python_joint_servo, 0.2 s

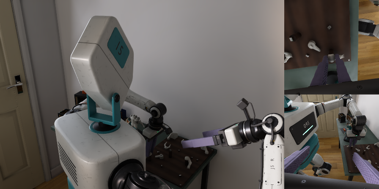R joints 67 58 -30 103 -37 96 -34, 337 -160 1071, -28 83 -48, 96 22 -18, 128. L joints 102 40 -106 112 -85 90 -2, 400 209 782, -7 19 -98, -95 -31 0, 21. Torso joints 225. Camera -231 -671 1533, 52 77 -37, 83 -56 -1
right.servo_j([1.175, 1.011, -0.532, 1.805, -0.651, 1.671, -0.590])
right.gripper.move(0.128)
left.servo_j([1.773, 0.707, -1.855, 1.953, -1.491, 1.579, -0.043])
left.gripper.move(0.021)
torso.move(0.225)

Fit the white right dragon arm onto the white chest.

right.servo_j([1.168, 1.020, -0.527, 1.814, -0.647, 1.668, -0.594])
left.servo_j([1.801, 0.703, -1.835, 1.956, -1.472, 1.606, -0.037])
left.gripper.move(0.000)
torso.move(0.226)
